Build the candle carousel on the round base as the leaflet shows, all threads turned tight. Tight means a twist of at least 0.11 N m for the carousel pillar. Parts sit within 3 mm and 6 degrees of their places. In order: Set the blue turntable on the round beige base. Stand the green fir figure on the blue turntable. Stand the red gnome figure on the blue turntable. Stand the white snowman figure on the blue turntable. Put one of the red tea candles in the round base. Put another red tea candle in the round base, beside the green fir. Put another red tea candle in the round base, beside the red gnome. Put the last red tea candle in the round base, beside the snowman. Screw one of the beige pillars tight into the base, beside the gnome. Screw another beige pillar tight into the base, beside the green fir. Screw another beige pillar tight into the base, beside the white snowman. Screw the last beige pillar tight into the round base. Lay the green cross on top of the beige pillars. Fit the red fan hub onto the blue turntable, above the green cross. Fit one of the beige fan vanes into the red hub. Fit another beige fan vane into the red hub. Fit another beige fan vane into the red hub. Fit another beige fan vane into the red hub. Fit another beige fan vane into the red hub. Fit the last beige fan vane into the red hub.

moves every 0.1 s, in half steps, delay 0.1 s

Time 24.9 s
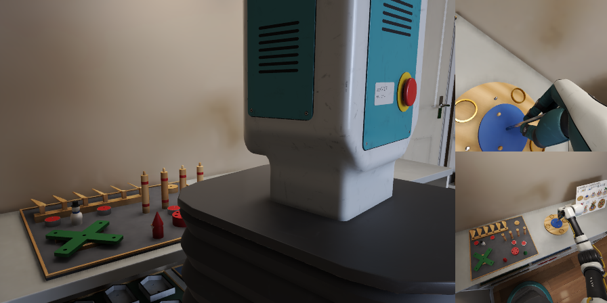C512 R547570568501600501449500586000t515534625i517550625m506544565r490542557l478541552e582532471

Rt500495499i499505501
Rt500488499i497521501m500499504r500498503l500500502
Rt500492500i498517500m500500506r500498504l500499503
Rt500499500i499511499m500500506r500499503
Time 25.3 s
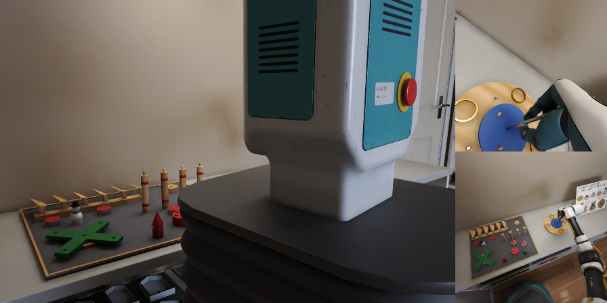C512 R547570567501600501449500586007t515528624i516556627m506544566r490542558l478541552e582532470

Rt500505500i500501499m500500505r500500502l501497504
Rr500500502l501498503
R500492498r500500502l501499503
R500468498m500500501r500500502
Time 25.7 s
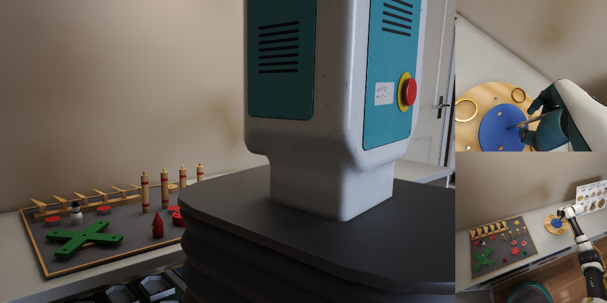C512 R547570567501600501449500586012t515527624i515566626m507543573r490541562l479538557e582532470

R500442498r500500502
R500420496r500500502l500500501
R500414496r500500502
R500418496
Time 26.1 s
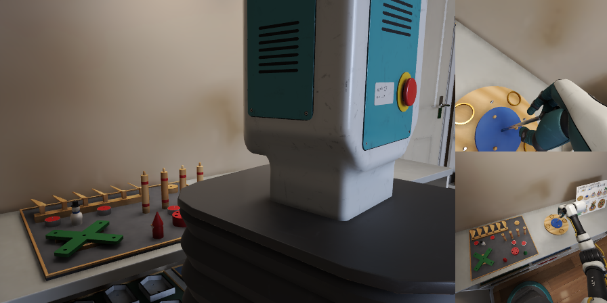C512 R547561568501600501449500586011t515528624i515566626m507543574r490541565l479539559e584529472

R500432496
R500458496
R500480496
hold
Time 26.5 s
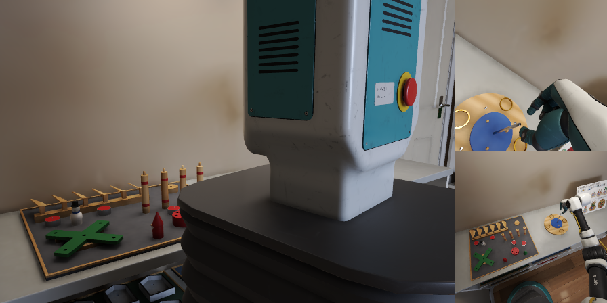C512 R547548568501600501449500586011t515528624i515566626m507543574r490541566l479538559e584524474

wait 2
Rt500499500i500502500m500500501
Rt500491502i500512502m499500510
Rt500477502i502525502m498514535
Rt500469500i505532499m498539547
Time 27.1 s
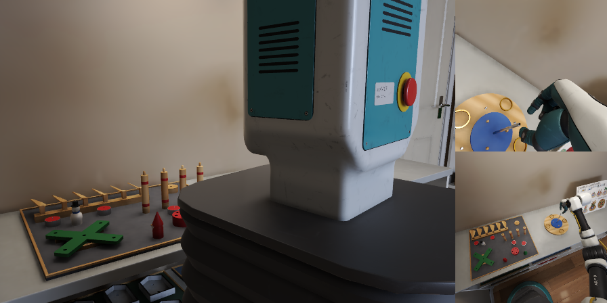C512 R547548567501600501449500586013t515527624i515567626m507543575r490541566l479538559e584524474

Rt500469497i505526497m499558538
Ri507515497m502543516
Rm502525501
Rm501511499
